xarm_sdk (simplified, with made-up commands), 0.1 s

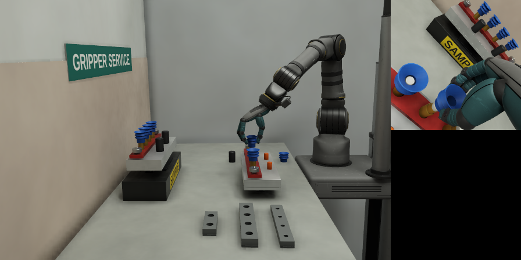R 370 251 145, 0 0 -100, 100 0 0, 21, tips 11 21 104, 20 55 105, 5 56 105. Base. Camera 437 1407 413, 9 -98 -20, -100 -9 -3
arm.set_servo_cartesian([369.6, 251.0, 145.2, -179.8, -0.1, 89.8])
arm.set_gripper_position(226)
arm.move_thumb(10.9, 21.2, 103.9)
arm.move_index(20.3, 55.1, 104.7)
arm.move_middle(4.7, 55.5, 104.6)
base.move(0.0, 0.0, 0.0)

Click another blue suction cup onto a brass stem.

arm.set_servo_cartesian([369.1, 250.8, 138.9, -179.8, -0.1, 89.8])
arm.set_gripper_position(81)
arm.move_thumb(14.1, 41.6, 97.8)
arm.move_index(18.7, 46.0, 101.8)
arm.move_middle(4.5, 46.5, 101.1)
base.move(0.0, 0.1, 0.0)
